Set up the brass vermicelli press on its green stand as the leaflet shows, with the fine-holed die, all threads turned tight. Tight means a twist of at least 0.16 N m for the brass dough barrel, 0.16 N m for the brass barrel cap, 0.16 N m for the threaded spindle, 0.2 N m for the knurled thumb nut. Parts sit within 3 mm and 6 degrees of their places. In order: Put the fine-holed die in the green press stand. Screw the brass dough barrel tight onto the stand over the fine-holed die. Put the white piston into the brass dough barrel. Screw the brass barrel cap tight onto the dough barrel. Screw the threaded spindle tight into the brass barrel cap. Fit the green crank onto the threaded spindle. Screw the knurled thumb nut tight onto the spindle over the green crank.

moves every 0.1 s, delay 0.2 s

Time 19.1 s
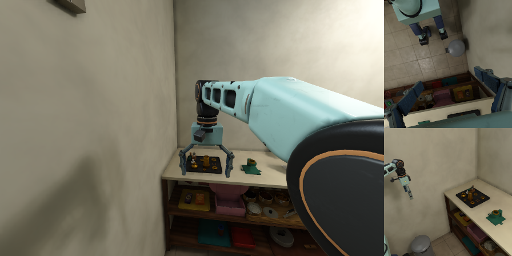C514 R512568348500600499400500510138e530514264 E505514

hold
R500498500
R500493500e500493500
R500486500e500484500
R500479500e500479500
R500474500e500479501
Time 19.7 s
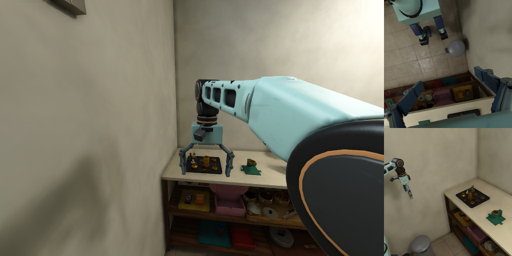C514 R512568348500600499400500510138e530514264 E505514

R500475500e500480501
R500478500e500480501
R500481500e500480500
R500480500e500479500
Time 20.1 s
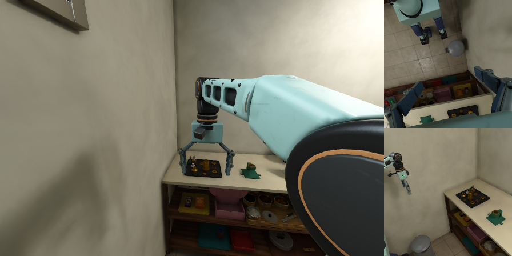C514 R512566348500600499400500509138e530514264 E505514

R500480500e500479500
R500479500e500479500
R500480500e500479500
R500480500e500479500
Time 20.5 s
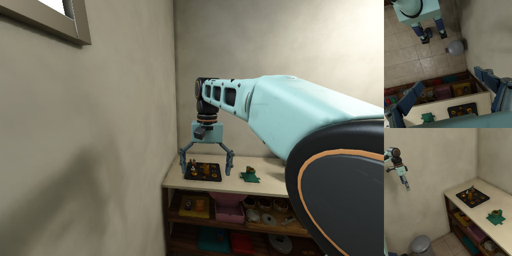C514 R512566348500600499400500510138e530514264 E505514

R500480500e500479500
R500482500e500479499
R500489500e500482498
hold
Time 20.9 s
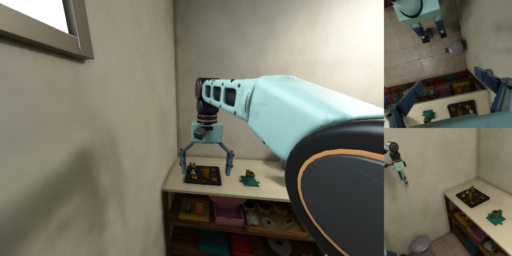C514 R512567348500600499400500510138e530515264 E505514

R500499500
hold
hold
hold
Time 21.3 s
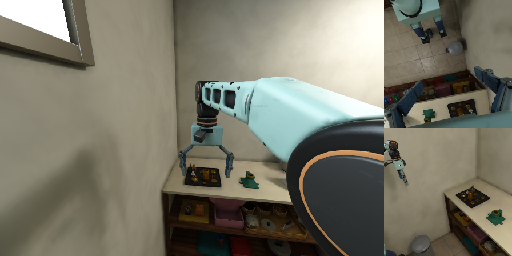C514 R512568348500600499400500509138e530514264 E505514

hold
B502497500
B504493500
B507489500
B510484500
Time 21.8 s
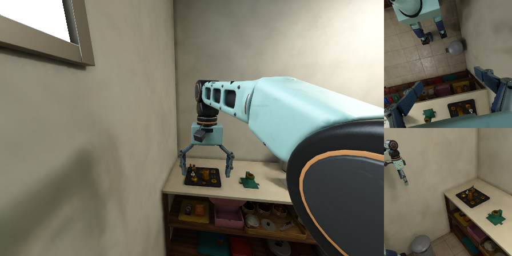C514 R512568348500600499400500510138e530514263 E505514

B513480500
B516476500
B518473500
B520470501
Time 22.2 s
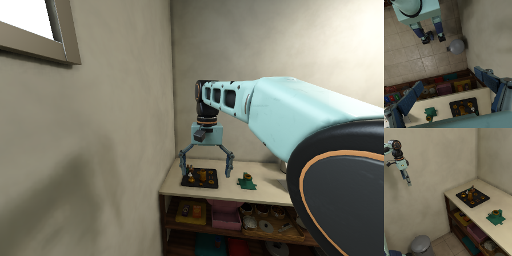C514 R512568348500600499400501510138e530514264 E505514

B521467501
B522466500
B523464500
B525463500
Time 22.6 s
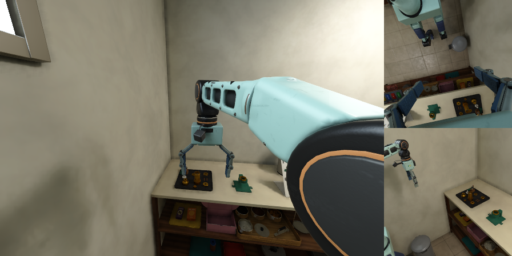C514 R512568348500600499400500510138e528514263 E505514

B525463500
B524463500
B523463501
B523463501
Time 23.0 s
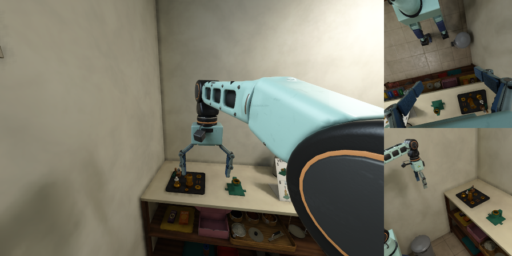C514 R512568348500600499400500510138e528514263 E505514

B522466500
B521468500
B519471500
B517474500
